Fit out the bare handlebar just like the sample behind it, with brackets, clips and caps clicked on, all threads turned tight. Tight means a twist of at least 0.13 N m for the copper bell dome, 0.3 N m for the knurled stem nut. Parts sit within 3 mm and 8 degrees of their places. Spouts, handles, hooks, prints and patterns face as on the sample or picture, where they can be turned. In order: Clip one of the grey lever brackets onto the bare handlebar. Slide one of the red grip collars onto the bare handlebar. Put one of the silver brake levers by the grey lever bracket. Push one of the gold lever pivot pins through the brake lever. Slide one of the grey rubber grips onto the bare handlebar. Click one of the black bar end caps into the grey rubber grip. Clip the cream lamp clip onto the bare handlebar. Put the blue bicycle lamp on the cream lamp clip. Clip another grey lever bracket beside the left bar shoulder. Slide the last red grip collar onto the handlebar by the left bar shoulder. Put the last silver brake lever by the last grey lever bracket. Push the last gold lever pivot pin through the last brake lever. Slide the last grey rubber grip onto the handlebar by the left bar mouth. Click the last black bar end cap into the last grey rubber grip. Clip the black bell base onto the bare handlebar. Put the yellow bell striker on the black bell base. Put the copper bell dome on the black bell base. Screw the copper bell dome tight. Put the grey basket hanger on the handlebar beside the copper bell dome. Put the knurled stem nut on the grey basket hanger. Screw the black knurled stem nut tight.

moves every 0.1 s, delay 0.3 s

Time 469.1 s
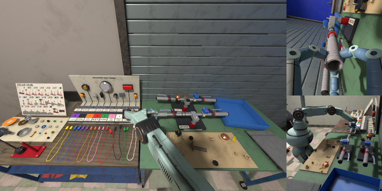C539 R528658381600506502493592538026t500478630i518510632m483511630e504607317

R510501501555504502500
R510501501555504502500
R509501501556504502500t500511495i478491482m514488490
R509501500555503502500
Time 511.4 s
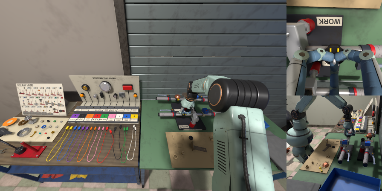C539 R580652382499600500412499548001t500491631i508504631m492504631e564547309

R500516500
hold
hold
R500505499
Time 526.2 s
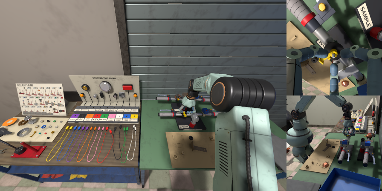C539 R581647382499600502592500539027t500479632i518510632m481511632e564544307

Rt500497502
hold
R506498492500499500500t500487502i511507501m489506501
R515495478500497500500t500485505i515509507m485508507
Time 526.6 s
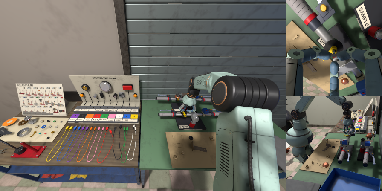C539 R581645382499600502592500539017t500483631i514508630m485509630e563543305

R526494466500494500500t500486506
R535495460500492500500t500492504
R543502462500489500500m497502501
R549511471499488500500
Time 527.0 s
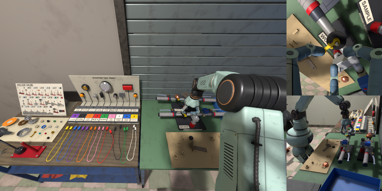C539 R584644378499600502591500541041t500471635i524514634m475514634e564540302

R553518479499487500500
R555522484499486499500
R554522486500486499500
R554523486500486499500
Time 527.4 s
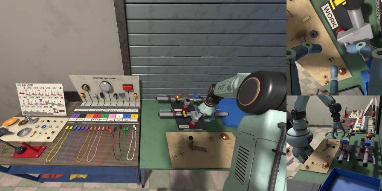C539 R602645363499600502584500554058t500463639i532519639m468518639e571535296

R555523486500487499500
R555523486500487499500
R553522486500488499500
R553523486500490499500
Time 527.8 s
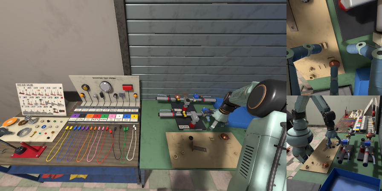C539 R629656355499600501569500572058t500463639i532519639m468519639e584542297

R545523488500492499500
R532523492500495499500
R519518495500497499500
R507509498
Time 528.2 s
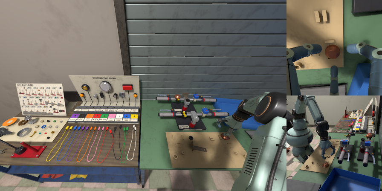C539 R652665349499600501556500583058t500463639i532519639m468519639e599553298

hold
hold
hold
R500502501500488500500t500502500i499499500m502499500
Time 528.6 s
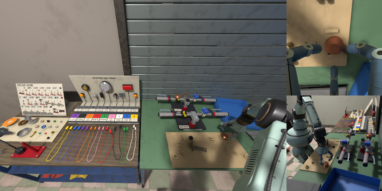C539 R659672347500600500553500585058t500463639i532519639m468519639e605561298

R500505501500476500500t500505498i495497498m506497498
R499506501500472500500t500502499i498499499m502499499
R499506500500473500500t500505498i494497498m506496498
R499510500499476500500t500507497i491495496m509495496
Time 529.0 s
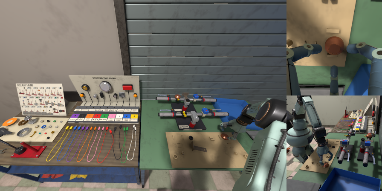C539 R659672347500600500542500591057t500464639i532518639m468518639e605561298

R500516500499482500500t500507497i491494496m510494496
R500519501500490500500t500495501i505503500m495503500
R500519500
R500511500
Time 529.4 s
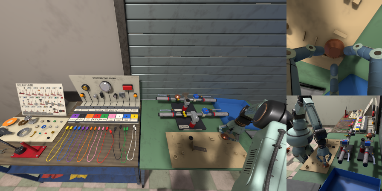C539 R658676347500600499505501600040t500471635i524514636m476514636e606563299

R500505500m495503501
Rm497501501
Rt500498501m499500500
Rt500504497i496498496m504497496
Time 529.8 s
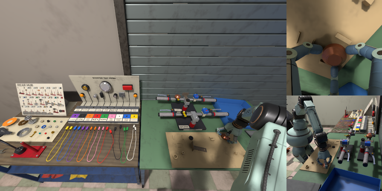C539 R658682347500600500499500600054t500464637i530517637m470517636e607567301

Rt500506496
Rt500505496m504498497
Ri501500500m504498499
Rt500496502
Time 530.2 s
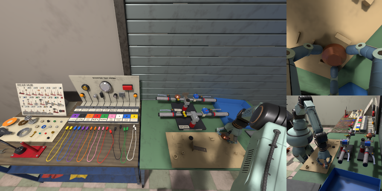C539 R658682347500600500500500600051t500466636i529517635m471517635e607567301

Rt500498502i498498499m502499499
Rt500502501i494496497m504497498
Rt500506499i491495496m506496497
Rm506496497
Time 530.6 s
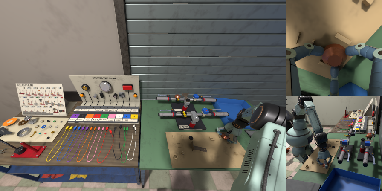C539 R658682348500600500500500600048t500467635i529516634m474516633e607567301

Rt500506496i492496496m508495496
hold
R500496500t500505496
R500492500
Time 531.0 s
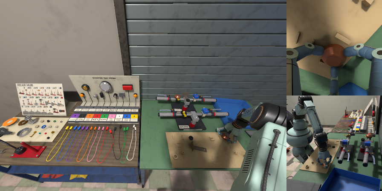C539 R658682348500600500500500600045t500469635i526515633m474515633e607567301

R500487500
R500484500
R500488500
hold
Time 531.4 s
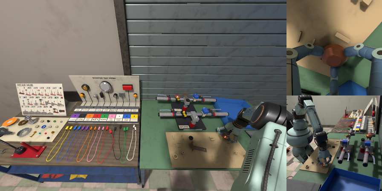C539 R658680347500600500500500600044t500469634i526515632m474515632e607566301

hold
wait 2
R498483500500497500500
R493466501500493500500
R478461503500483500500
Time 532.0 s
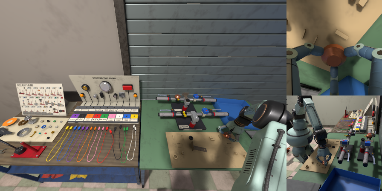C539 R658676347500600500500500600044t500469634i526515632m474515632e606563300

R464466504500473501500
R461473505500468501500
R462478505500467501500
R464481504500467501500
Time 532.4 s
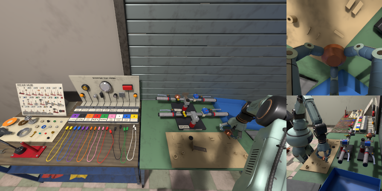C539 R654665348500600500486500599044t500469634i526515632m474515632e601555298

R466482504500466501500
R468483504500466501500
R470485505500467501500
R470486507500467501500
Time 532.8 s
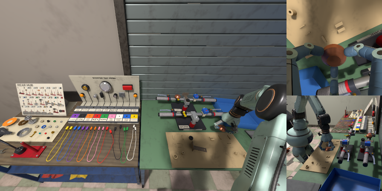C539 R637655350500600500441500581044t500469634i526515632m474515632e590544295

R470488510500466501500
R471490513500467500500t500505498m509496496
R471492516500467500500
R472494518501467501500
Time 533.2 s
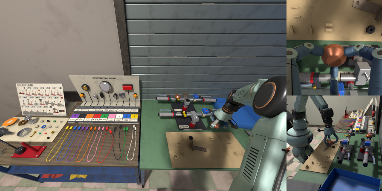C539 R625649352499600500412499548044t500469634i526515632m474515632e581537293

R473495519501467501500
R472496521500467501500
R471496522500467501500
R469496524501467501500
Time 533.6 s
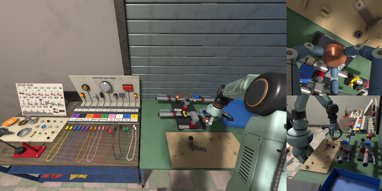C539 R611644359499600500400499493044t500468634i526514632m475515632e575536294

R468495525501467501500
R465495527501468500500
R463497529501469500500
R469505524501477501500
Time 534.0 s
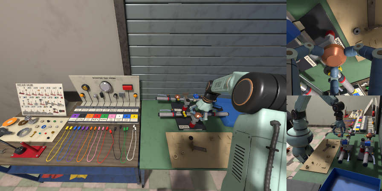C539 R598642369498600500416499445044t500468634i526514632m475515632e570537298

R480512515501487501500
R491509507501494500500
R497503502
hold
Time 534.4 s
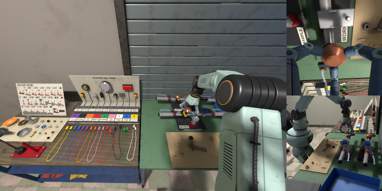C539 R583642380499600500447499415044t500468634i526514632m475515632e565542304

hold
R499505500500500497500t500504499i491497496
R497510500500500493500
R497509500499500494500
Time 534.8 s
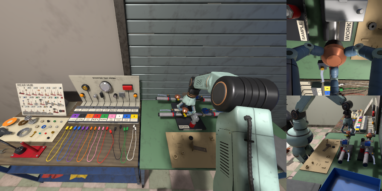C539 R581644382499600500452500412044t500468634i526514632m475515632e564543306

R499505500
R502503500500500500500
R503501500
R501500500500500503500
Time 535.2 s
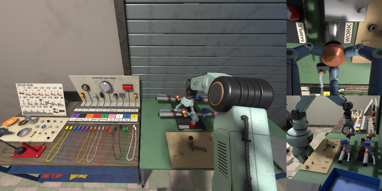C539 R580647382505600500452502412044t500468634i526515632m475515632e562544306

R500501500500500505500
R500502500500500504500
R500503500
hold
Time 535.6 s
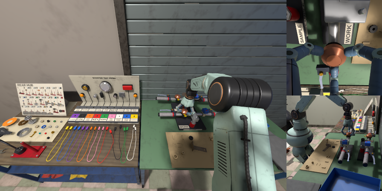C539 R580648382504600500452502412044t500468634i526515632m475515632e562544307

hold
R500501500
R500502500
hold
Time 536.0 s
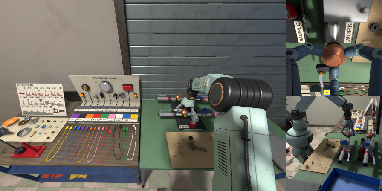C539 R580649382500600500452500412044t500468634i526515632m475515632e563545307

hold
R500502500500521500500t500508497i487494493m513494493
R500502500500543500500t500511496i483491490m517492490
R500501500499552500500
R500501500499552500500i482491490m517491490
R500501500499552500500t500512495
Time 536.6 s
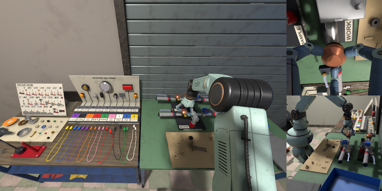C539 R580649382500600500435500424044t500468634i526515632m475515632e563545307

R500501500500552500500
R500501500500551500500
R500501499499552500500
R500501499499551500500
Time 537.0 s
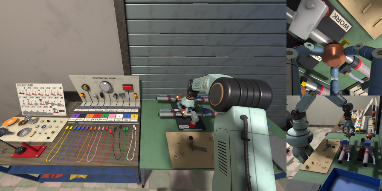C539 R580649382500600500400500491044t500469634i526514632m475515632e563545307

R500501499500552500500
R500501499500551500500
R500501499500551500500
R499501499500551500500
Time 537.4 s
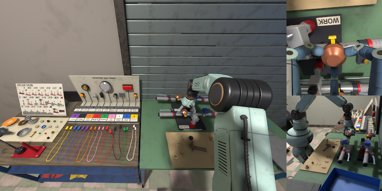C539 R580649382500600500423500564044t500469634i526515632m475515632e563545307

R499501499500551500500
R499501499500551500500
R499501499500551500500
R499501500500551500500
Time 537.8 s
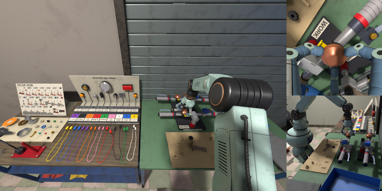C539 R580649382500600501489499599044t500469634i526515632m475515632e563545307

R499501500500552500500
R499501500500551500500
R499501500500551500500
R499501500500551500500
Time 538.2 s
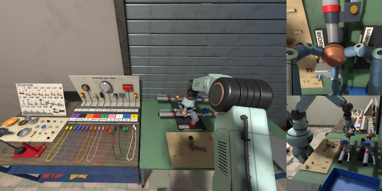C539 R581649382500600500554499584044t500469634i526515632m475515632e563545307

R499501500500553500500
R499501500500551500500
R499501500500552499500
R499501500500551499500
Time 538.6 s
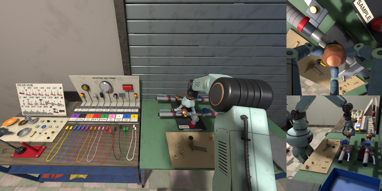C539 R581649382500600500599500514044t500469634i526515632m475515632e563545307

R499501500500551500500
R499501500500550500500
R499501500500551500500
R499501500499552499500
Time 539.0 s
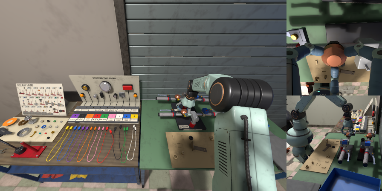C539 R581649382500600500585500448044t500469634i526515632m475515632e563545307

R499501500499548500500
R500501500500530500500
hold
hold
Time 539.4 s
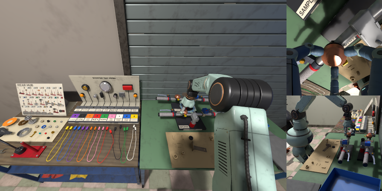C539 R580649382500600500525500403044t500469634i526515632m475515632e563545307

R500501500499500500500t500511496i481492489m517490489
hold
hold
R500498500t500508497i485493492m513492492
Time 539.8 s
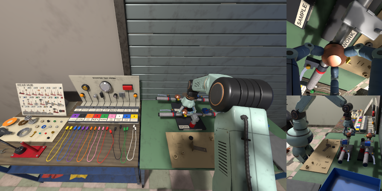C539 R580649382500600500499500400044t500469634i526515632m475515632e563545307

R500496500500496500500t500503499i495498498m505497498
R500495500500478500500t500499501i501501500m499501500
R500494500500458500500t500496504i503502502m497502501
R500497500500449500500t500496505i504502503m496503503
R500500500500448500500
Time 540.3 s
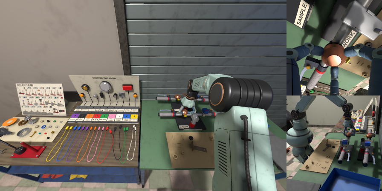C539 R580649382500600500499500400044t500469634i526515632m475515632e563545307

R500500500500448500500t500500499i503501503m497502504
R500500500500448501500i502501502m498501502
R500500500500449501500t500500498m498500502
R501500501500447500500
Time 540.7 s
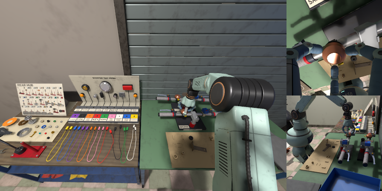C539 R580647382501600500564500423052t500464639i529517635m472517634e563544306

R501500501500447500500
R500500500500448500500
R500500500500448500500
R500500500500448500500
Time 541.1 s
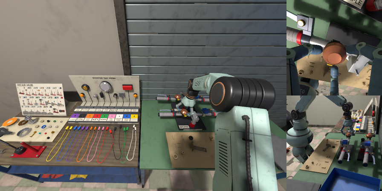C539 R580647382500600500598500480054t500465637i531518637m470518637e563544306

R500500500500448501500
R500500500500448501500
R500500500500447500500
R499501500500447500500
